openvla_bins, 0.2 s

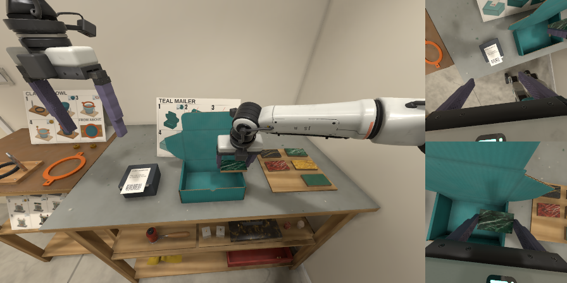R 78 86 558, -1 54 84, 100 -3 3, 99. L -285 -31 352, 0 81 59, 99 8 -11, 128. Base. Head 8 36. Camera 513, 0 -81 -59

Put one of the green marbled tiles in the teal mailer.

95 127 131 128 126 126 175 128 128 128 128 128 128 255 128 128 128 128 128
